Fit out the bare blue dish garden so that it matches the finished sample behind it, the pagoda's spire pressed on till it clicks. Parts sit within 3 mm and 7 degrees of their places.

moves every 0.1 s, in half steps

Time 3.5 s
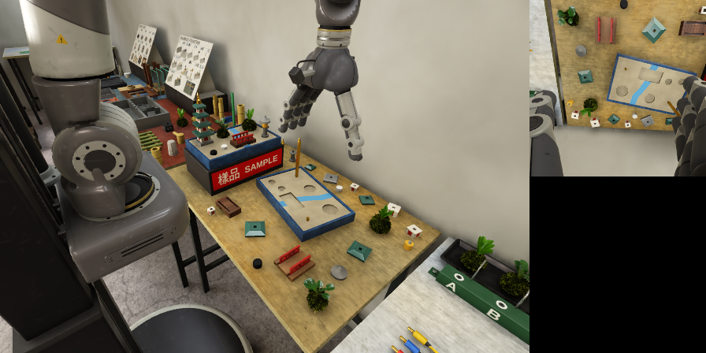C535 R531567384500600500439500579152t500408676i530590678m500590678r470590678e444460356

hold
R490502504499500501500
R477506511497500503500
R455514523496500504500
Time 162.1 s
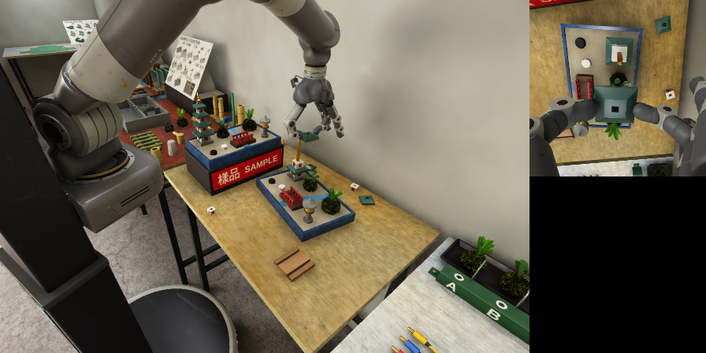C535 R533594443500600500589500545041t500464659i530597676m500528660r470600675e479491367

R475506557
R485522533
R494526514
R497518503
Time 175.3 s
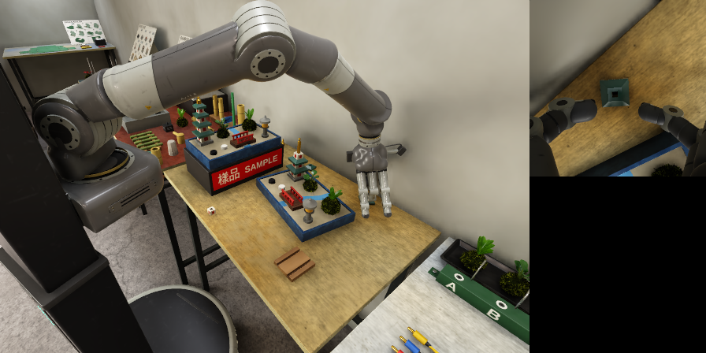C535 R585638425518598498487500401047t500464658i530622659m500535660r470624657e499522379

R510532504
R501516501
hold
R499500501500500500500
hold
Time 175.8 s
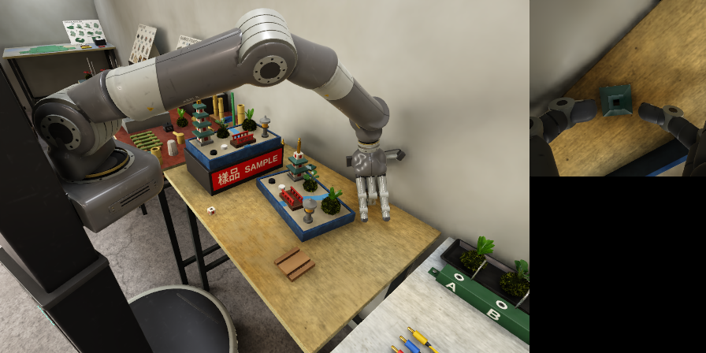C535 R586641425520598497486500401047t500464658i530622659m500535660r470624657e500524381

R500502500
R500512500
R500522500
R500522500
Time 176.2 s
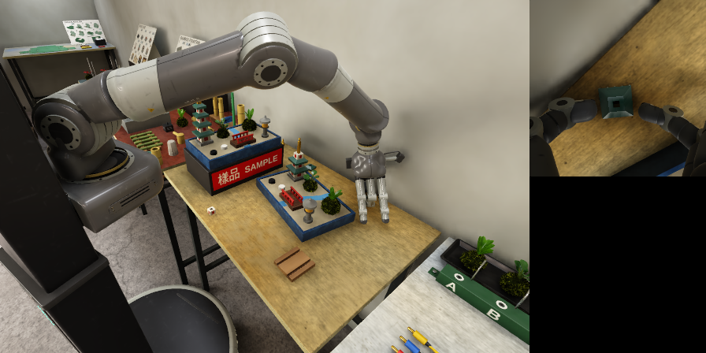C535 R586644425520598497486500401047t500464658i530622659m500535660r470624657e501526381

R500514500t500502500i500502498m500497500
R500508500t500511500m500488500
R500504500
R500502500t500506500i500503497m500494500
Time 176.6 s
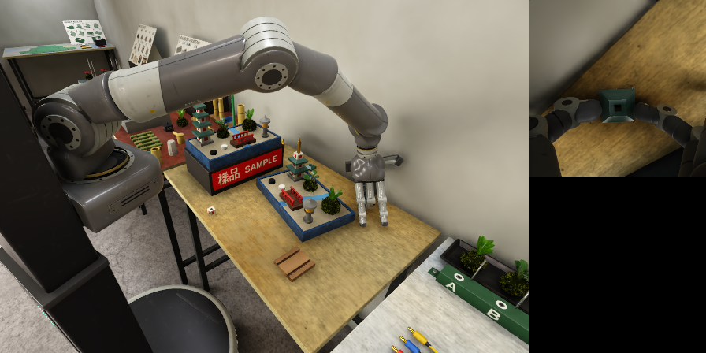C535 R586646426520598497486500401035t500470658i530621660m500528660r470624657e501527382

Rt500500499m500498499
Rt500501498i500501499m500495497r500497503
Rt500503497i500497502m500492496r500493506
Rt500504498i500494505m500493497r500493506
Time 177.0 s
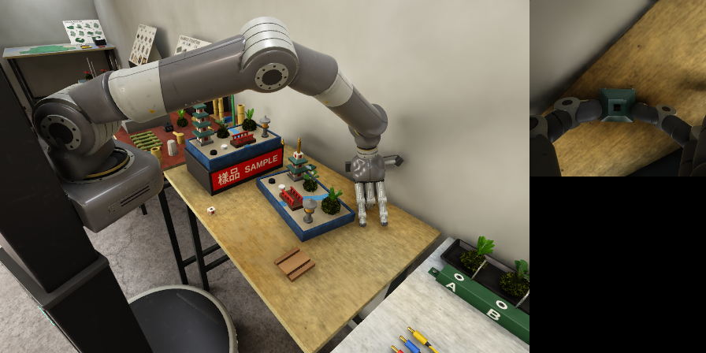C535 R586646425520598497486500401034t500469658i530618663m500527660r470622660e501527382

Rt500506498i500493505m500492498r500492506
Ri500495503r500492506
R499490501i500496503r500492506
R499476501i500493504m500492497r500492506
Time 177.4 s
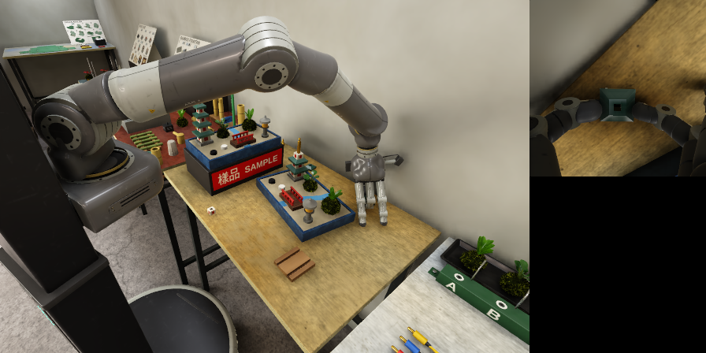C535 R586645425519598497486499401034t500469658i530610668m500527661r470616664e501527382

R499458501r500492505e493476487
R496440501501498499500i500496502r500492505e489466483
R483430506500490500500i500495502r500492505
R465426513500478500500i500494503r500492505
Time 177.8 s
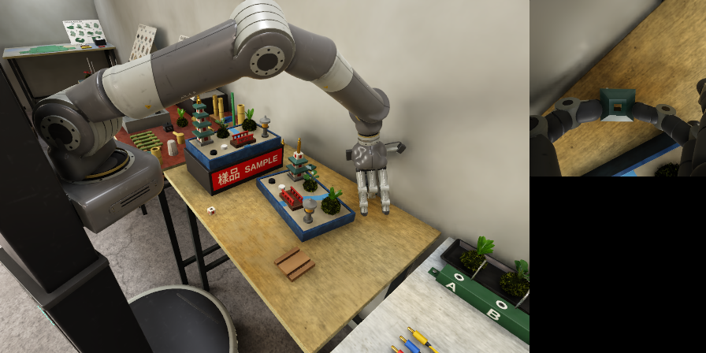C535 R584634426520598498489500401034t500470658i530603672m500527661r470606671e498519379

R442426524500466500500i500494503r500492504
R422428530501458501500i500494503
R412430537500456503500e458430469
R410432537499458501500r500496502e458436472
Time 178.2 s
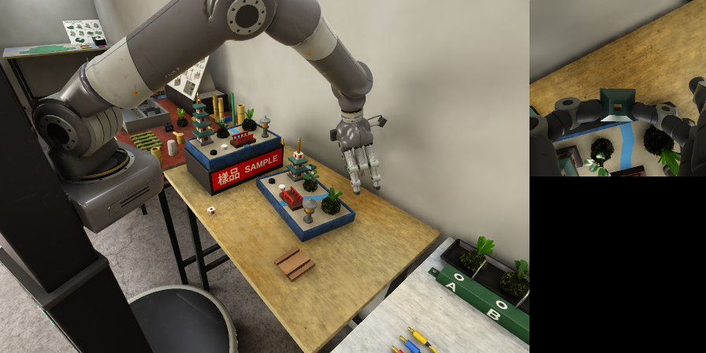C535 R568617433520598504519500402034t500470658i530596676m500527661r470598675e489502374

R410434537500464503500e455440480
R408436538500470503500e453444487
R407438540500478503500e449444494
R408438538501486501500e448446499
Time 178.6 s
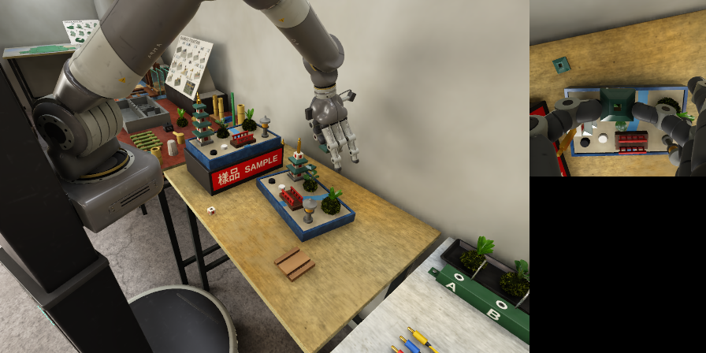C535 R548603442519598508541500409034t500470658i530595676m500527661r470595677e477488371

R417444536501492501500e452454503
R427456531500494503500e459464507
R442480527e475478509
R460504520e489492509
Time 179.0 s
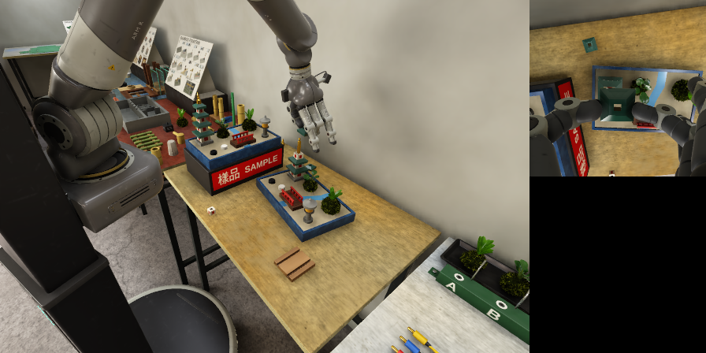C535 R532594449518598509545500411034t500470658i530595676m500527661r470595677e468480372

R477518511e501502507
R490522504
R497516500
hold
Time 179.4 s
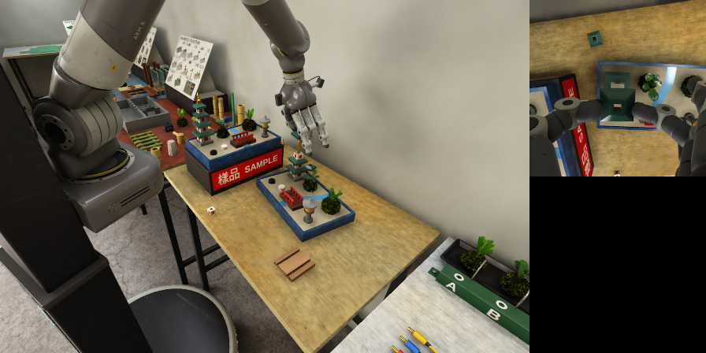C535 R529598450517598509545500411034t500470658i530595676m500527661r470595677e469480373

hold
hold
R501508501497502500500
R501516501496504499500
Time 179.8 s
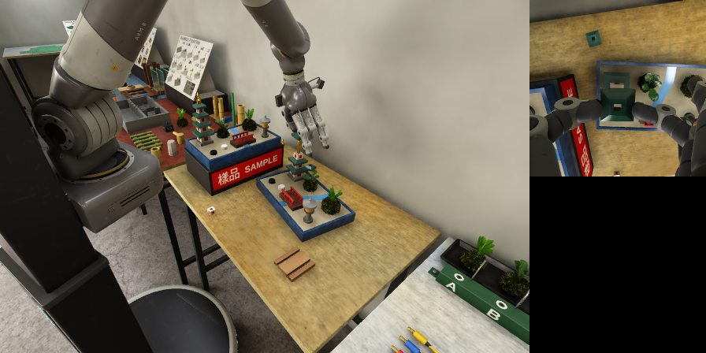C535 R529599451518598508544499410034t500470658i530595676m500527661r470595677e469481374

R499520501
R499520499500502500500
R500522500
R500528500
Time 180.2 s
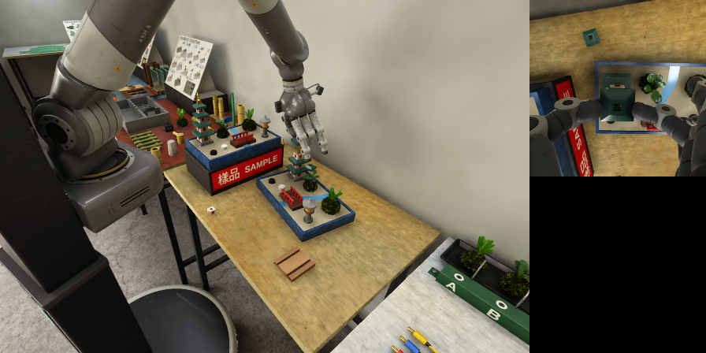C535 R529604451518598507543499410034t500470658i530595676m500527661r470595677e471482376

R500540500
R500548500e524522507
R500538500e520518506
R500522500t500504499m500493497e510510504
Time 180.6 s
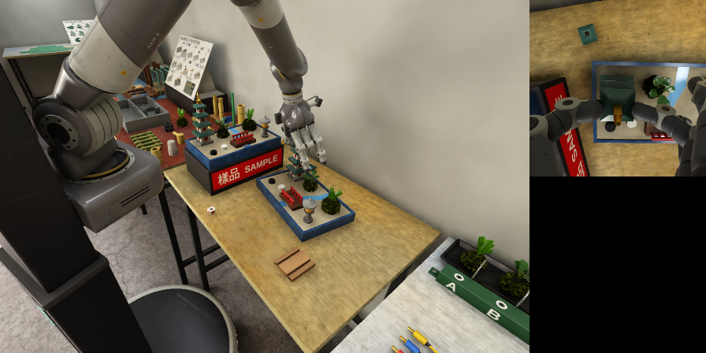C535 R529613451518598507543499410034t500470658i530595676m500527661r470595677e475486378

R500508500t500501499m500498499
R500504500t500499500m500501500
Rt500498500m500502500
Rt500496500m500504500
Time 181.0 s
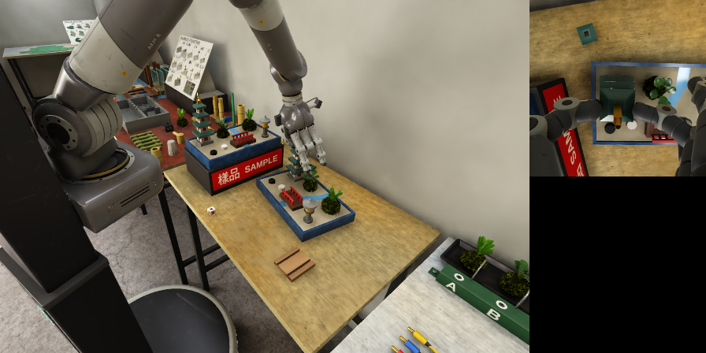C535 R529614451518598507543499410036t500469658i530595676m500528660r470595677e476487378

Rt500494500i500504498m500506500r500504498
Ri500516491m500506500r500517491
Ri500517491r500520488
R500498500i500516490r500520487
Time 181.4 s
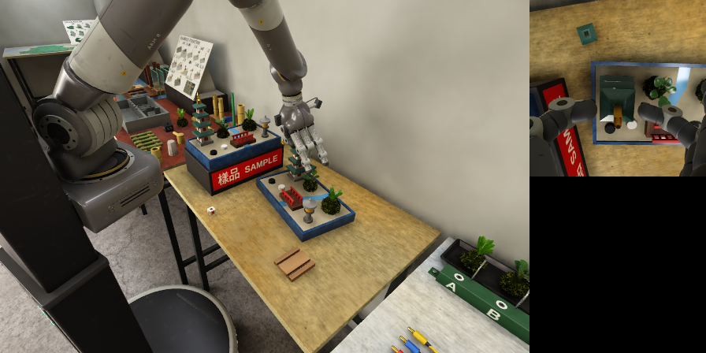C535 R529614451518598507543499410047t500464658i530611668m500534661r470611667e476487378

R500482500i500513490r500513490
R499464499t500503500i500512490m500497500r500510491
R489458489t500510500m500490500
R473462476t500501500i500503497m500498499r500505496
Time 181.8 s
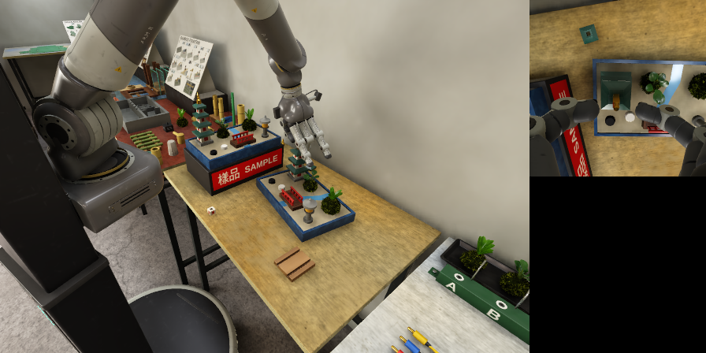C535 R527607449518598508543499410038t500468658i530623658m500529661r470619662e472483376

R453484456t500504500i500502498m500498500r500506495e459468470
R435508438499498501500t500501499i500501499m500498499e458468466
R423528424497498506500t500503499i500499501m500494499r500502498e456470468
R418536418496498507500t500505500i500501500m500495500r500501499e458474472
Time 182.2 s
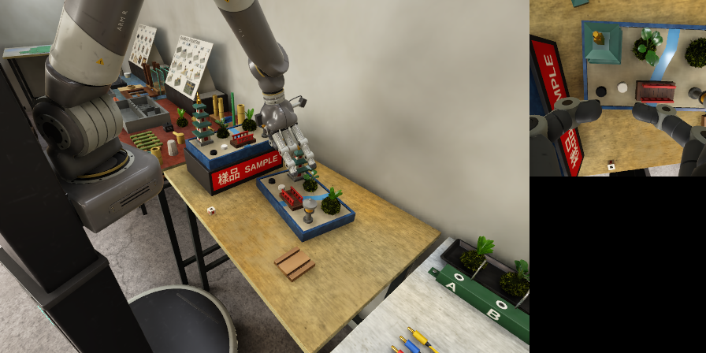C535 R512609435516598506544499410033t500470658i530624658m500526660r470624658e462476370

R414538417493496510500t500502499i500500501m500498499e463480472
R412536418492492514500t500501500i500501499m500499500e472486475
R411536422490490518500t500499500m500499500e484494476
R408536431486490523500t500501499i500499501m500496499r500497502e499500482
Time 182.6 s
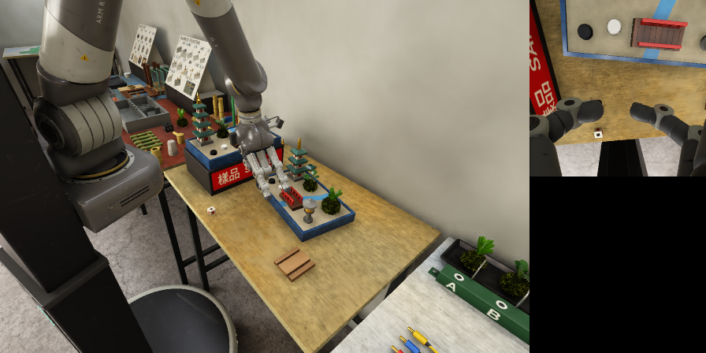C535 R491617417505600501550498413029t500471658i530621660m500524659r470624657e454472365

R399536445480488525500t500501500i500503497m500500501r500500499e514510494
R392536461479484527500t500503499i500502498m500497499r500499501e530518507
R394544479479484527500t500501501i500504497m500502501r500503498e552530524
R398554492480486525500i500505496e574544542
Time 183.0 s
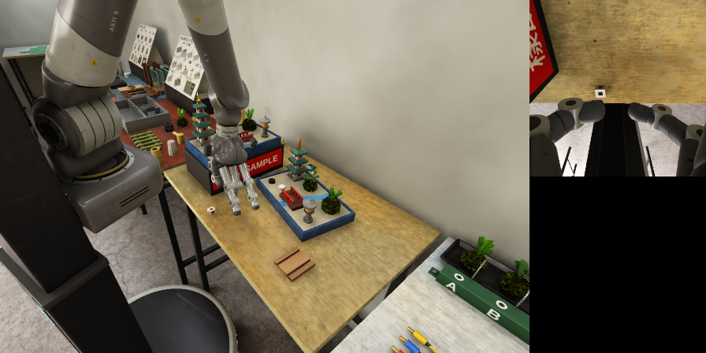C535 R467627410487598486559497420027t500473658i530623659m500523660r470625657e460475366

R425564499483490520500i500503497e582556551
R453570502489494511500e579562551
R477556503494496506500i500501499
R493536501
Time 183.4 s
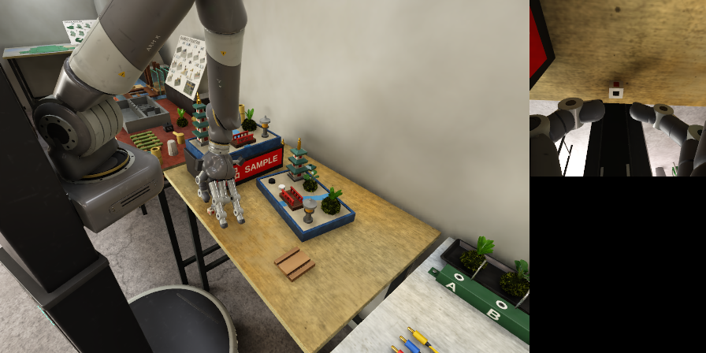C535 R458640410479595478563496423028t500473658i530622659m500524660r470625657e476487376

R499518501
hold
hold
hold
R500510500
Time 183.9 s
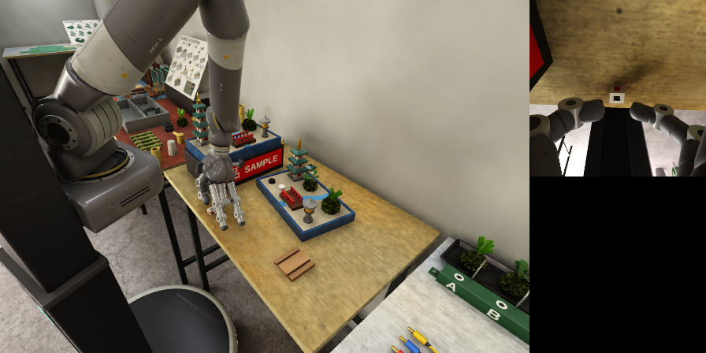C535 R458641410479595478563496423028t500473658i530623658m500524660r470625657e478489377

R501522499
R501522499
R500514500t500505500i500501499m500496500
R500508500m500495500
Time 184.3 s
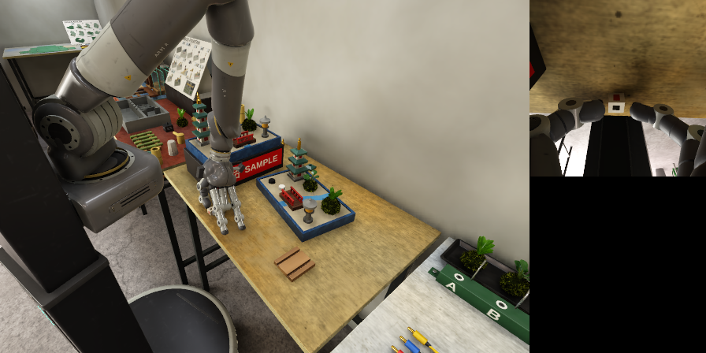C535 R458645410479595478563496423027t500474658i530623658m500524660r470625657e481492380

R500504500t500505500m500495500
R500502500t500504500m500495500
Rm500495500
Rt500499500m500498500
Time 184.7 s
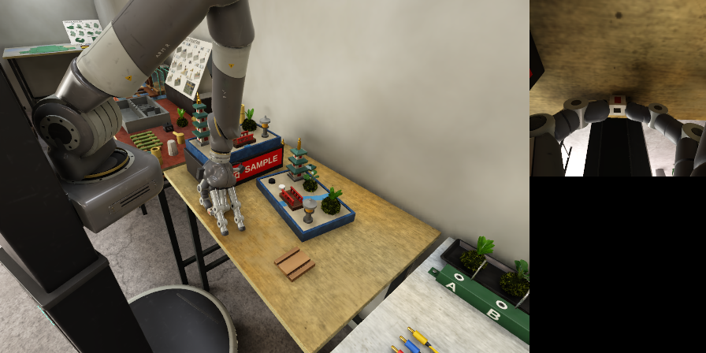C535 R458646410480595478563496423016t500478658i530623659m500518661r470625657e481493380

Rt500500499i500501499m500498499r500499501
Rt500502498i500498502m500495497r500495504
Ri500493506r500491508
R500498500t500504498i500491507m500494497
R500486500i500491507m500495498r500492506
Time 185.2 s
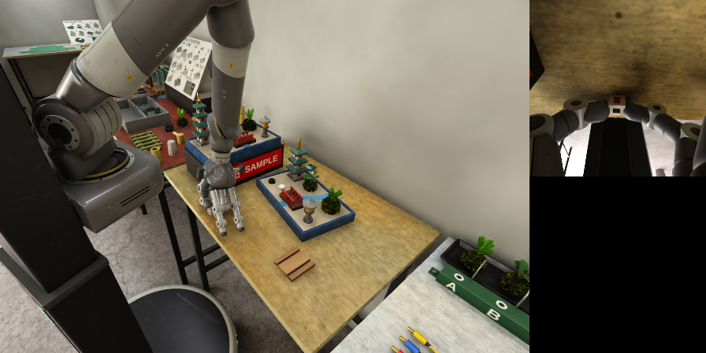C535 R458646410480595478563496423015t500478657i530617663m500517659r470618663e481492380

R501470501i500492506r500492506
R513446499500496500500i500494504m500495498r500492506e466464463
R530430499500488500500r500492505
R561426501501474501500r500496502
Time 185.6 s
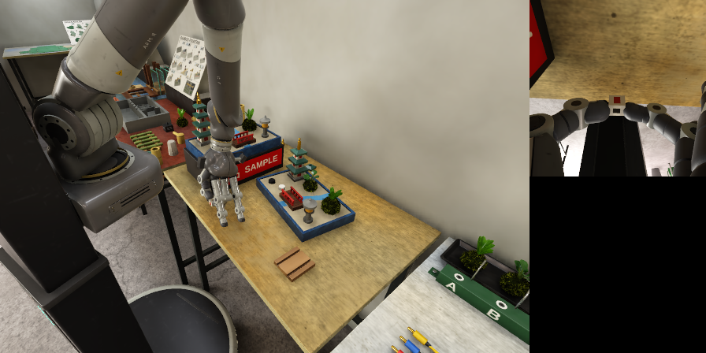C535 R461635410481596478566496425015t500479657i530608670m500517659r470608670e473484374

R592430507501460501500i500497502r500498501
R609436518499452501500i500496503r500496502e484486487
R610440531499448501500r500494503e499498501
R605442548499444499500i500499500e503502514
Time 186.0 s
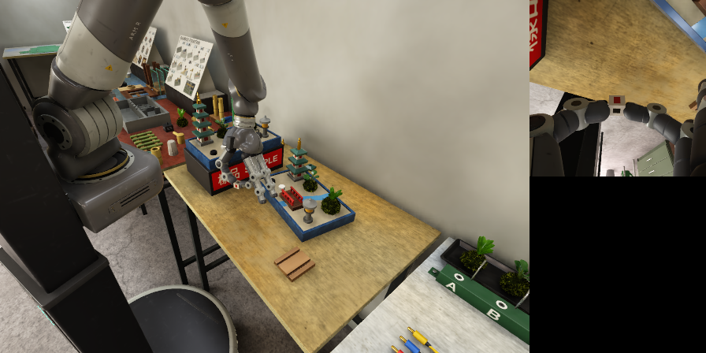C535 R484620413489596473588497452015t500479657i530605672m500517659r470603673e468480371

R598442561499444499500i500503498r500495502e507504524
R591442571499444499500r500495502e511508531
R586442578499444499500e513510535
R584440580500446500500i500503498r500497501e513510535
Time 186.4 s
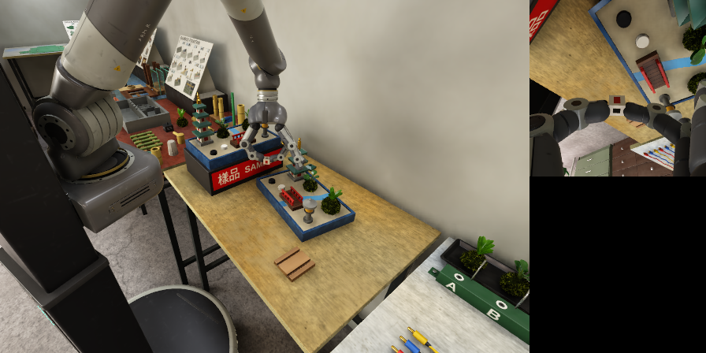C535 R505607428502596471600496493015t500479657i530606672m500517659r470597675e470482376

R581440580500446500500e513512535
R578446575500448497500e514514534
R574454571500452497500e514516531
R561474558501460499500e518520527
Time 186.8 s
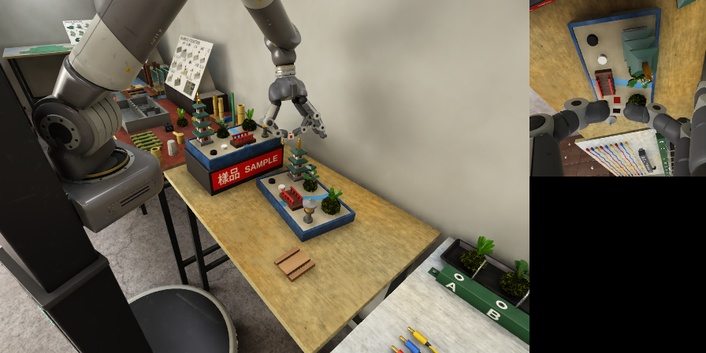C535 R523595444513596474595496532015t500479657i530605672m500517659r470595676e474485384

R545498542501470499500
R528516523500482497500
R511524508499492499500
R501516501
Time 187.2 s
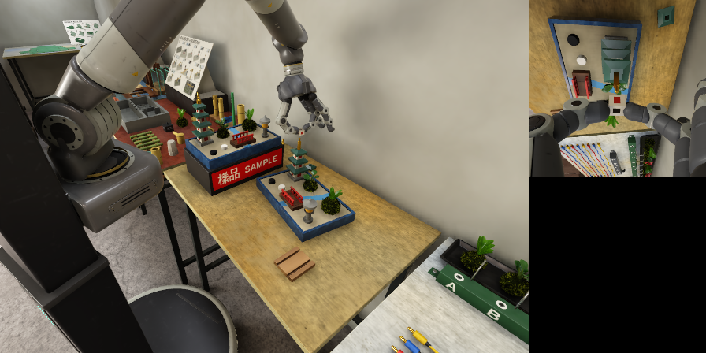C535 R530597450517595475588496547015t500479657i530605672m500517659r470595676e478489388

hold
R500500500501500499500
hold
R500502500
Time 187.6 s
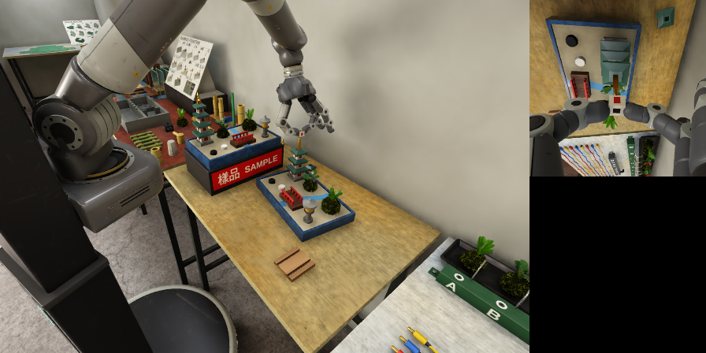C535 R530598451517595476588496547015t500479657i530605672m500517659r470595676e478489388

R499510499
R499518499500500503500
R500522500
R501524501
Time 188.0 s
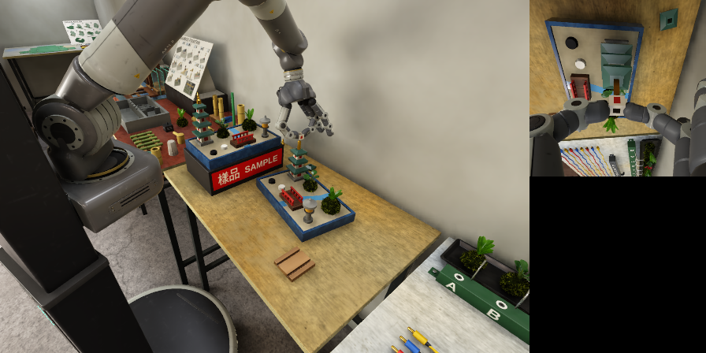C535 R530601451516596476588497547015t500479657i530605672m500517659r470595676e479491388

R500530500
R500538500e517520503
R500534500e517520503
R500524500500500500500t500502499m500496498e511514503
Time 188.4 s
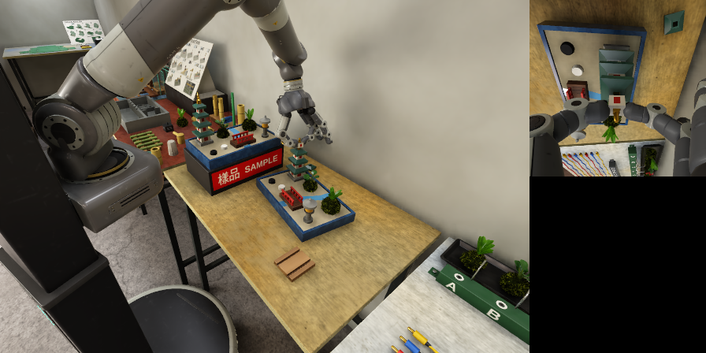C535 R530609451516596476588497547014t500479657i530605672m500517659r470595676e482495389

R500512500t500501500i500501500m500499500
R500506500t500499500m500501500
Rt500498500m500502500
Rt500496500i500500501m500503500
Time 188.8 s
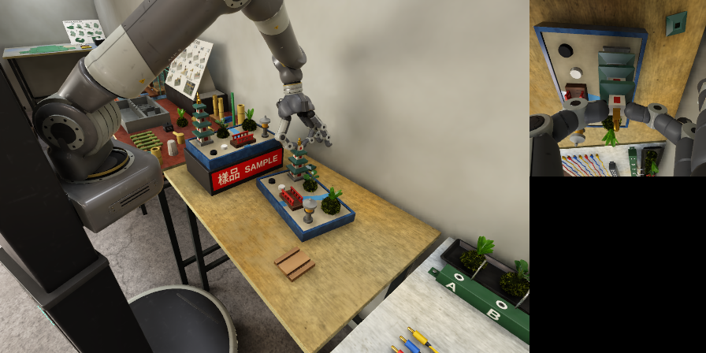C535 R530611451516596476588497547017t500477658i530605672m500518660r470595676e483496389

Rt500495500i500500501m500504500
Ri500509494m500505500r500514493
Rt500498500i500508494m500504500r500517491
Ri500513490r500516490
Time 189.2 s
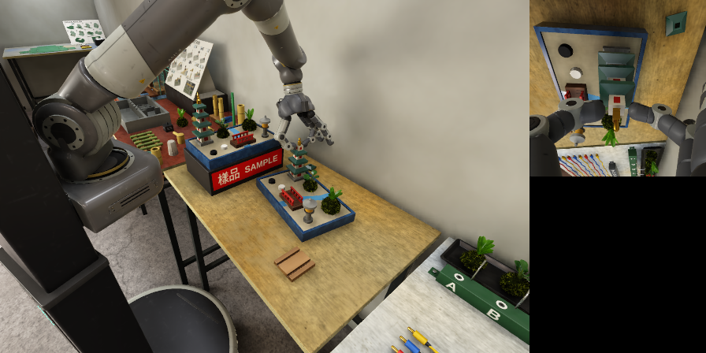C535 R530610451516596476588497547026t500473658i530611668m500523660r470606671e483495389

R499498501t500499500i500510492m500503500r500516489
R497482503500496500500t500494500i500510492m500507500r500512491
R496462507501492501500r500509493
R490450524503474503500i500505496
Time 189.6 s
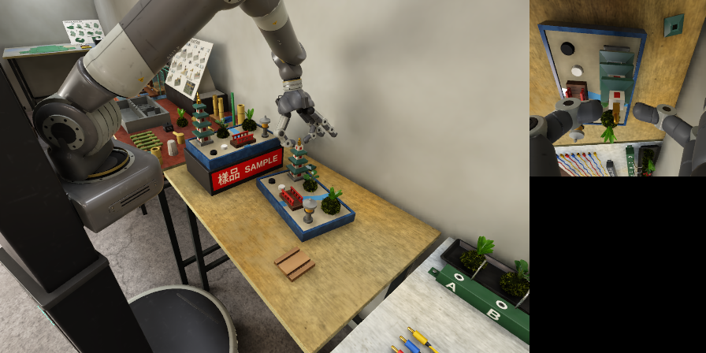C535 R529606451517596477587497549036t500469657i530616664m500529660r470622659e481493389

R485446541504454504500
R486454551504438507500i500505496r500501499e491488486
R489464554506430508500i500505495e503500483
R499482552504428510500i500504496e511512489
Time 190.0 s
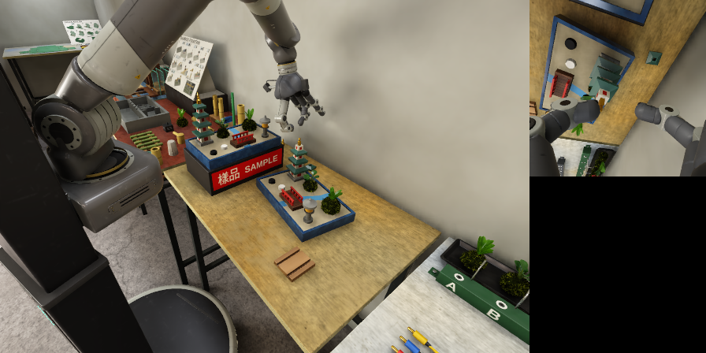C535 R527596462520597489557498582040t500467657i530621660m500531660r470624657e479490386

R507498549504426510500i500504496e521524493
R518526544503426511500i500503497e537542497
R530554535501426510500e548560503
R541584530499428510500e555578510
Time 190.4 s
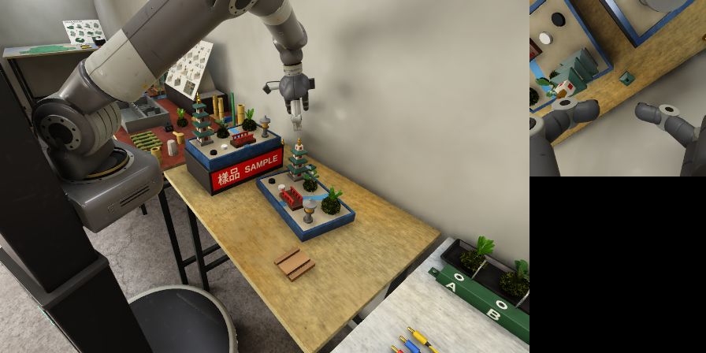C535 R531601472515599500503499600040t500467657i530619662m500531660r470625657e486499386

R551602525499428510500i500503497e555592518
R554612520497432508500i500503497e550598524
R554614514497440506500i500506494e542600528
R541604510499456504500
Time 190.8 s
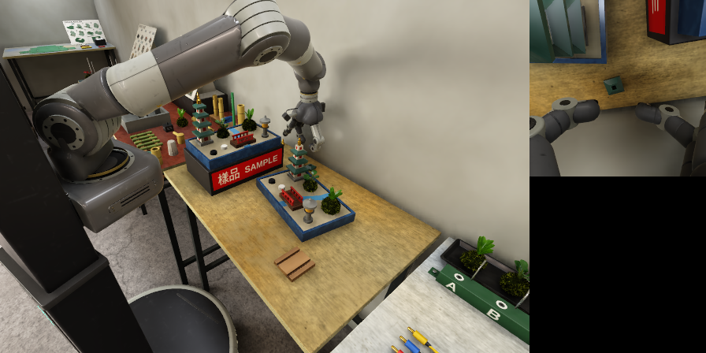C535 R542625477506600503454500589040t500467657i530617663m500531660r470625657e498521391

R527592504499472501500
R514566500499486499500
R504540501501494499500
R501518501
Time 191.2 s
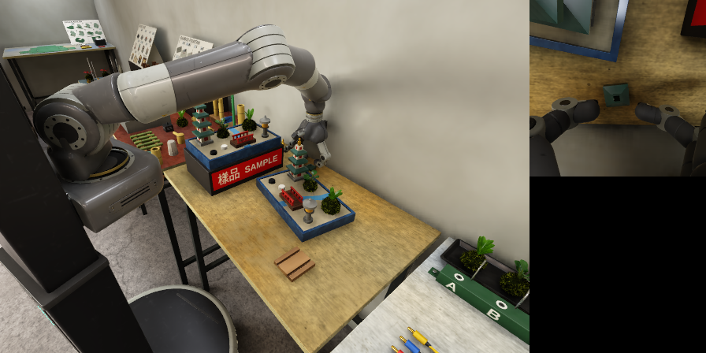C535 R546641478504600503441500581040t500467657i530619662m500531660r470625657e501532395

hold
hold
hold
R500500500
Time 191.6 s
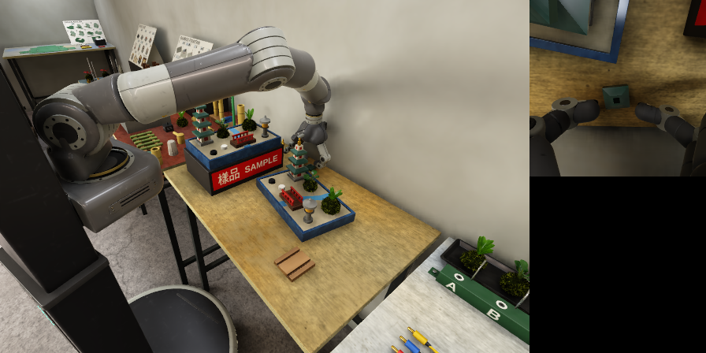C535 R546641477504600504441500581040t500467657i530619662m500531660r470625657e501532395

R500506500
R500516500
R500522500
R500520500
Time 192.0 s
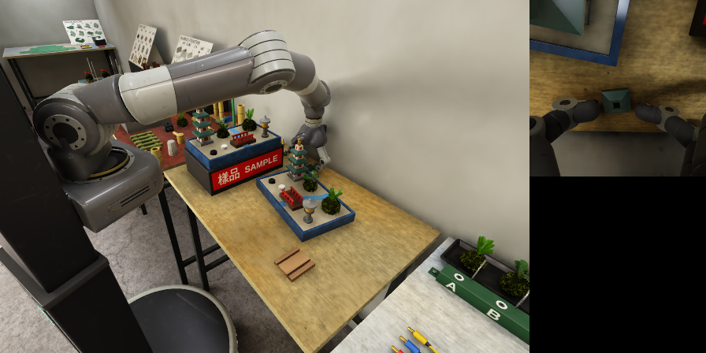C535 R546645478504600504441500581040t500467657i530619662m500531660r470625657e501534396

R499514499t500508500m500492500e504514499
R499508499t500513500m500488500
Rm500488500
Rt500501500m500499500
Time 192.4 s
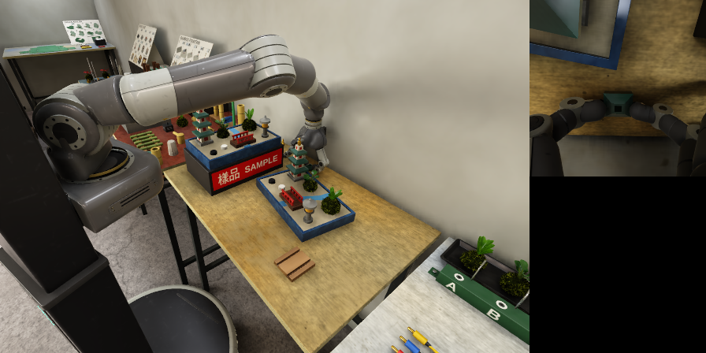C535 R546646477504600504441500581026t500474659i530619662m500524661r470625657e501535395

Rt500498498i500505496m500497498r500499501
Rt500500497i500502498m500494496r500494505
Rt500502497i500497503m500493496r500493506
Ri500493506m500494497r500492506
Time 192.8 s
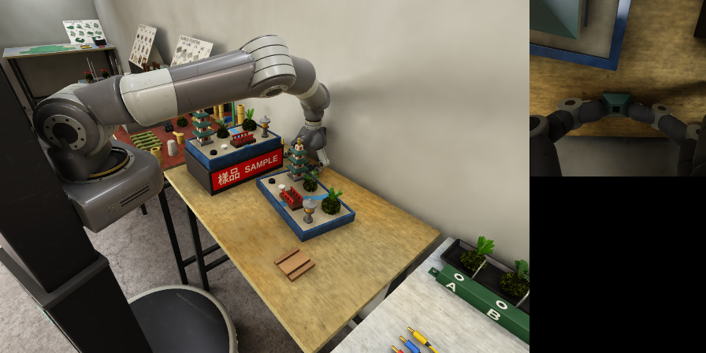C535 R546646477504600504441500581027t500472657i530617664m500522659r470619662e501535395

Rt500505498i500493505m500493498r500492506
R500492500i500493505r500492506
R500480500r500492505
R500458497t500506498i500498502m500492497r500492505
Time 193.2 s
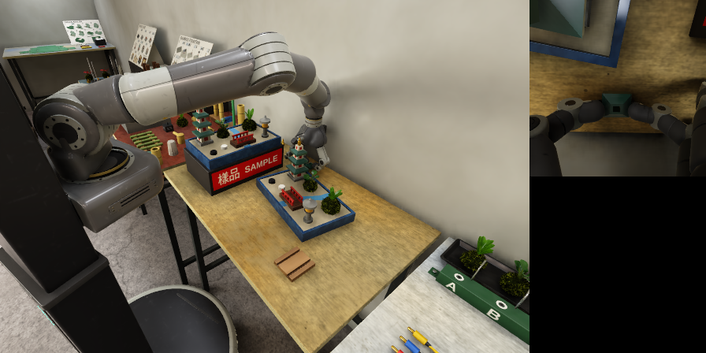C535 R546643477504600504441499581026t500473657i530607671m500522660r470609669e501534395

R496426493499502499500r500492505
R489402483499504499500t500505498r500492505e484434473
R479388470500506500500i500499501r500492504e480424458
R476382459499506501500i500497502e473418451
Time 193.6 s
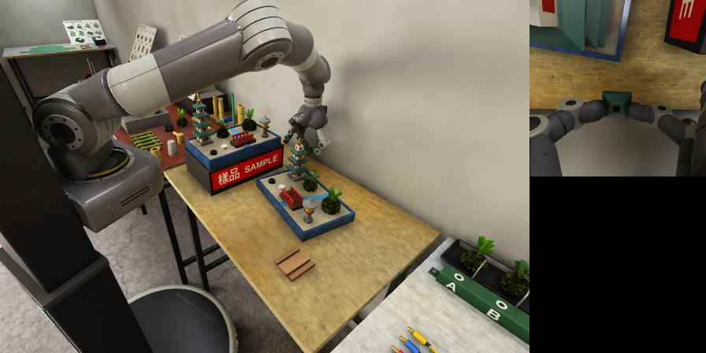C535 R542621472506600503444500583026t500473658i530608670m500523660r470599675e498520389

R473382453499506501500e467418451
R469392449499508501500i500499500r500496501e462422448
R462410439497512503500e457428444
R459432434497512503500i500499500r500498501e460440444
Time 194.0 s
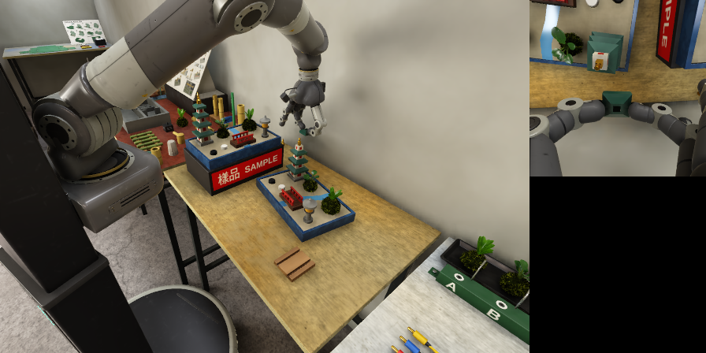C535 R535599460506600502450501587026t500473658i530605672m500523660r470594676e489502376

R463462438499510501500i500496502
R472488452499508501500i500494503
R483510472
R493516490499502501500i500495502
